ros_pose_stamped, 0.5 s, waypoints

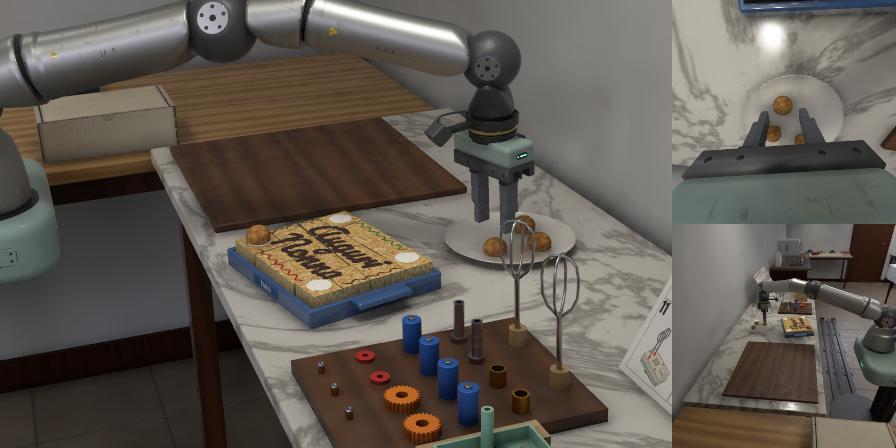R 714 -295 856, 4 1 -100, -28 96 0, 43. Base. Camera 112 -1575 1441, 26 89 -38, 95 -30 -5
pose: {position: {x: 0.7137, y: -0.2953, z: 0.8561}, orientation: {x: -0.141, y: 0.990, z: 0.004, w: 0.021}}
gripper: {position: 0.0428}
base: {forward: 0.0000, left: 0.0000, turn_left: 0.000}

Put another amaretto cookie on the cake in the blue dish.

pose: {position: {x: 0.7140, y: -0.2969, z: 0.8191}, orientation: {x: -0.188, y: 0.982, z: 0.006, w: 0.021}}
base: {forward: 0.0000, left: -0.0001, turn_left: 0.000}
